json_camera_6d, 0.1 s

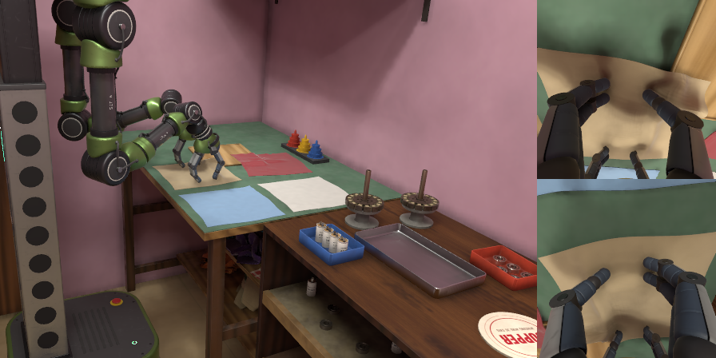R -214 -9 1786, -6 94 35, -88 12 -47, 45, tips 0 -32 146, 12 31 147, -12 31 146. L -290 -63 1917, -6 94 35, 88 -11 47, 45, tips 0 31 146, 12 -31 147, -12 -31 147. Base. Camera 1445, 6 -94 -35
{"right": {"position": [-0.214, -0.009, 1.786], "rotation": [0.478, 0.332, -0.813, -0.877, 0.120, -0.466], "gripper": 0.045, "thumb": [0.000, -0.032, 0.146], "index": [0.012, 0.031, 0.147], "middle": [-0.012, 0.031, 0.146]}, "left": {"position": [-0.290, -0.063, 1.917], "rotation": [-0.479, -0.333, 0.812, 0.876, -0.114, 0.469], "gripper": 0.045, "thumb": [0.000, 0.031, 0.146], "index": [0.012, -0.031, 0.147], "middle": [-0.012, -0.031, 0.147]}, "base": [0.000, 0.000, 0.000]}

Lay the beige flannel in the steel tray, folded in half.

{"right": {"position": [-0.214, -0.007, 1.788], "rotation": [0.478, 0.332, -0.813, -0.877, 0.120, -0.466], "gripper": 0.045, "thumb": [0.000, -0.031, 0.146], "index": [0.012, 0.031, 0.147], "middle": [-0.012, 0.031, 0.147]}, "left": {"position": [-0.289, -0.061, 1.918], "rotation": [-0.479, -0.333, 0.812, 0.876, -0.113, 0.470], "gripper": 0.045, "thumb": [0.000, 0.031, 0.146], "index": [0.012, -0.031, 0.147], "middle": [-0.012, -0.031, 0.146]}, "base": [0.000, 0.000, 0.000]}
